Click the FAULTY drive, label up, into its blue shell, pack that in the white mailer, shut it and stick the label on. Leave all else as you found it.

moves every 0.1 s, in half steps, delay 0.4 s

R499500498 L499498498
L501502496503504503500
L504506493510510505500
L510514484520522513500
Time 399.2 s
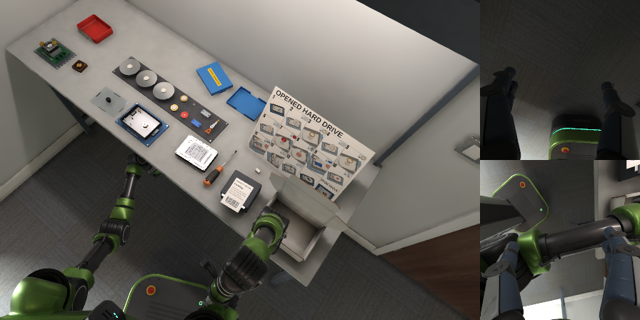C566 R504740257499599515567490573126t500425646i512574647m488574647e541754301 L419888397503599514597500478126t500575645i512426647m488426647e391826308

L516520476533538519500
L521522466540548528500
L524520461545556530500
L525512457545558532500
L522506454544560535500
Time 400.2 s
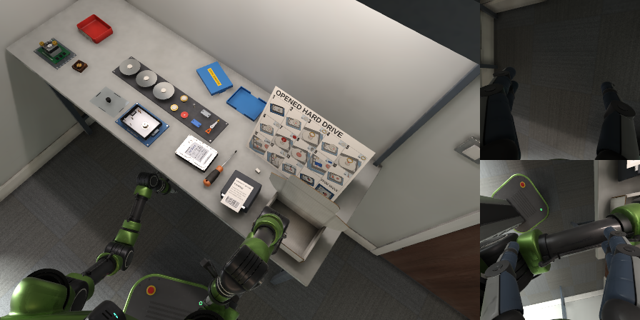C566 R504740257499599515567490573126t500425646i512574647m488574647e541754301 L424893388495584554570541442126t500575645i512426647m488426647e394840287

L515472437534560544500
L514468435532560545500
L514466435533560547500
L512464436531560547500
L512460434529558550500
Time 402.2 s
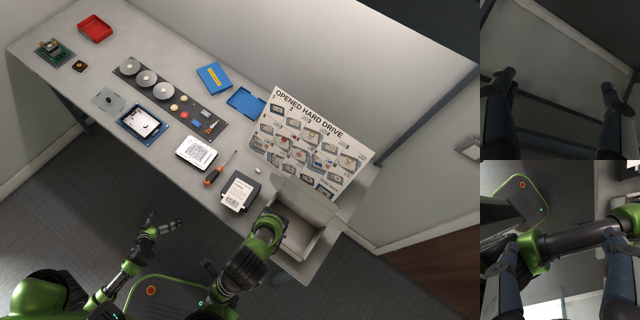C566 R504740257499599515567490573126t500425646i512574647m488574647e541755301 L435860332552548571415530543126t500575645i512426647m488426647e364845224

L500490487
hold
L499498498
hold
hold
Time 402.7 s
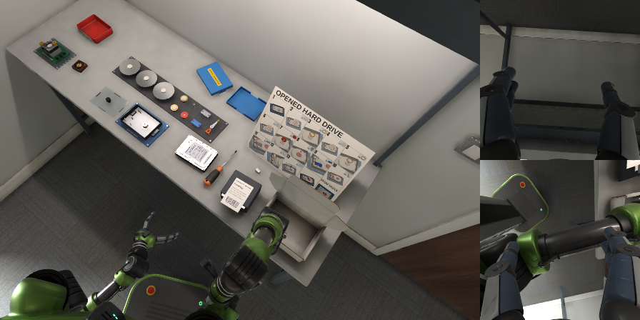C566 R504740257499599515567490573126t500425646i512574647m488574647e541755301 L435853323554554565424498565126t500575645i512426647m488426647e355841220

R499496498
R499492498e500492500 L499492498e499492498
R499484498e498486501 L499486498e499486498
R499478496e498478501 L499476498e499476498
R497470497e498472501 L500470500e499470498
R498462499e498464501 L500462500e499462498
R499454498e498456501 L500454500e499454498
R499446498e500450500 L499446498e499448498
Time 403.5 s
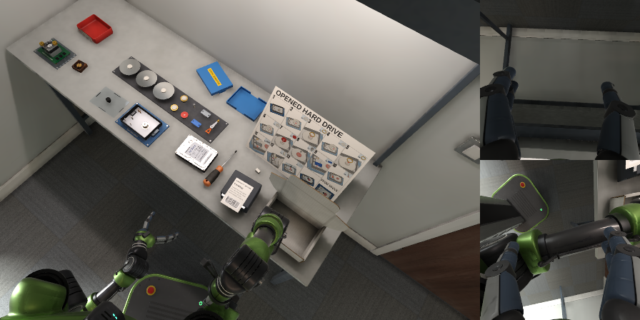C566 R504739257499599515567490573126t500425646i512574647m488574647e541754301 L435851323554554565424497565126t500575645i512426647m488426647e354840220

R499440498e500442500 L499440498e500446500
R499434498e500436500 L499434498e502446499
R499434498e498436501 L499434498e502446501
R499436498e498438501 L499436498e502446499
R499444498e498444501 L499442498e500446500
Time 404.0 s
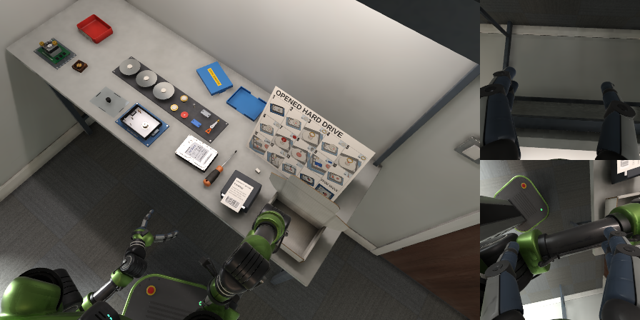C566 R504730257499599515567490573126t500425646i512574647m488574647e541745301 L435843323554554565424497565126t500575645i512426647m488426647e354832220

R497446497e498448501 L500446500e499446498
R497444497e498446501 L500444500e502446499
R499444498e500444500 L500444500e502446499
R499446498e500448500 L499446498e499446498
R499448498e500450500 L499446498e499446498
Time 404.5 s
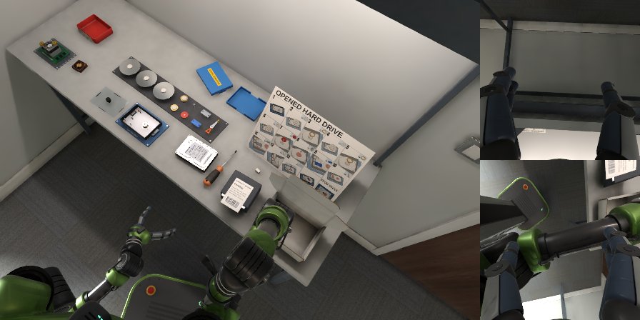C566 R504716257499599515567490573126t500425646i512574647m488574647e541731301 L435829323554554565424497565126t500575645i512426647m488426647e354820220

R499446498e498446501 L499446498e499446498
R499446498e498448501 L498446499e499446498
R499444498e498446501 L498444499e499446498
R497446497e500448500 L499446498e499446498
R497444497e498446501 L499444498e500446500
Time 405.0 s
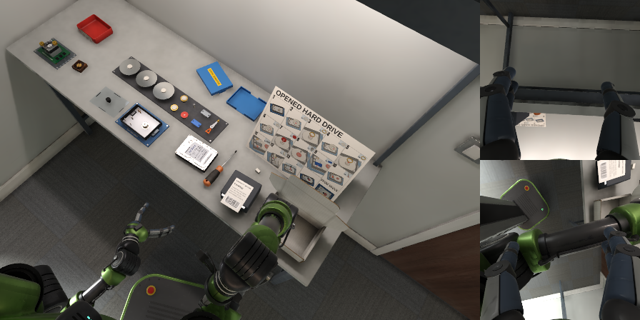C566 R504704257499599515567490573126t500425646i512574647m488574647e541719301 L435817323554554565424497565126t500575645i512426647m488426647e354808221

R499446496e500448500 L499448498e500446500
R499444498e500446500 L499444498e500448500
R499446498e500450500 L499446498e500448500
R499446498e498448501 L500444500e502448499
R499448498e498450501 L500446500e500446500
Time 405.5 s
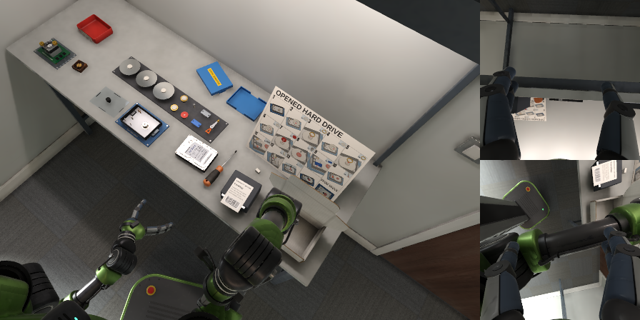C566 R504692257499599515567490573126t500425646i512574647m488574647e541707301 L435805323554554565424497565126t500575645i512426647m488426647e354796220

R499446498e498448501 L499446498e499446498
R497444497e498446501 L499444498e499446498
R497444497e498444501 L499444498e499446498
R497444497e498446501 L499444498e500446500
R499444498e500448500 L499446498e499446498
